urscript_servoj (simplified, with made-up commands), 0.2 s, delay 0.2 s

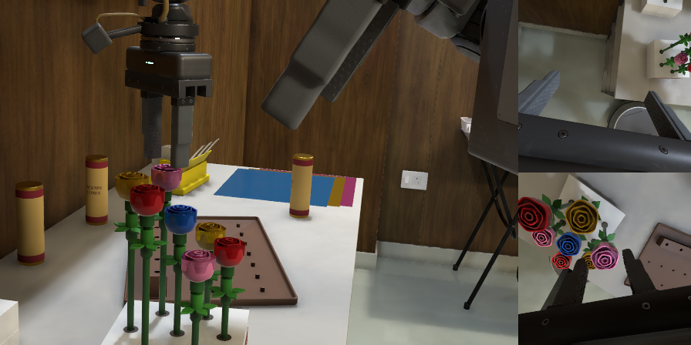R joints 117 7 -117 84 -70 29 -45, 567 -95 278, 0 0 -100, 52 -86 0, 46. L joints -30 128 49 122 -56 15 134, 509 312 408, 45 -22 -87, -45 -89 0, 110. Torso joints 783. Base. Camera 617 683 451, -20 -95 -24, -98 19 6
right: servoj([2.0467, 0.1269, -2.0388, 1.4718, -1.2178, 0.5126, -0.7889])
right: rq_move(149)
left: servoj([-0.5177, 2.2348, 0.8629, 2.1326, -0.9829, 0.2610, 2.3411])
left: rq_move(0)
set_torso([0.783])
set_base([0.000, 0.000, 0.0000])

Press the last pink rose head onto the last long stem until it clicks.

right: servoj([2.1169, 0.2198, -1.9515, 1.6867, -1.2588, 0.5019, -0.6693])
right: rq_move(93)
left: servoj([-0.5163, 2.2358, 0.8639, 2.1350, -0.9834, 0.2609, 2.3441])
set_base([0.000, 0.000, -0.0003])
